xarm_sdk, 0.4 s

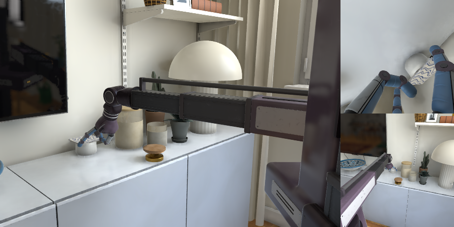R 610 738 53, 29 31 -91, 63 65 42, 113, tips 0 26 97, 73 42 146, -73 42 146. Camera -589 493 441, 98 -3 -20, -3 -100 1
arm.set_servo_cartesian([609.8, 738.2, 52.8, 155.0, -0.4, 136.4])
arm.set_gripper_position(679)
arm.move_thumb(0.0, 26.4, 97.3)
arm.move_index(72.8, 41.8, 146.0)
arm.move_middle(-72.7, 41.7, 146.0)

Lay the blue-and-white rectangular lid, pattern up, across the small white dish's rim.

arm.set_servo_cartesian([582.4, 709.8, 52.5, 155.0, -0.4, 136.3])
arm.set_gripper_position(677)
arm.move_thumb(0.0, 25.6, 96.1)
arm.move_index(73.6, 42.6, 145.5)
arm.move_middle(-72.5, 41.2, 146.7)
